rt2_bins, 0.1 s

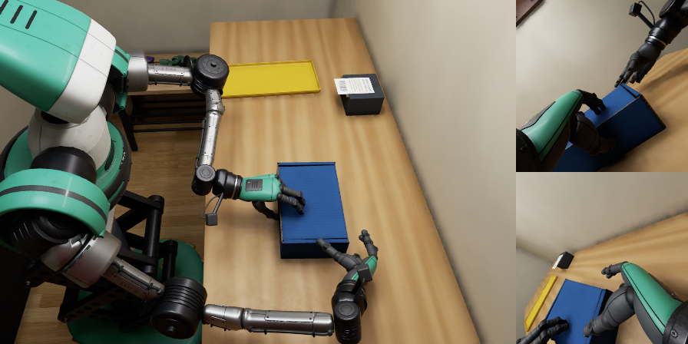R 624 -171 947, -29 92 -25, 94 23 -26, 96, tips 15 -12 123, 24 106 124, 6 106 126, -10 40 66, -21 39 59. L 506 -75 929, 60 -7 -80, -79 10 -60, 56, tips 15 -11 125, 24 -82 125, 6 -81 126, -10 -41 64, -22 -39 58. Base. Camera 398 -630 1775, 4 63 -78, 100 -6 0

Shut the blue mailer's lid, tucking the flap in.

0 128 128 128 128 128 128 1 128 128 128 128 128 128 128 128 128 128 128 128 128 128 128 128 129 129 128 128 128 147 128 128 128 128 129 128 128 126 129 128 129 130 129 128 130 128 128 128
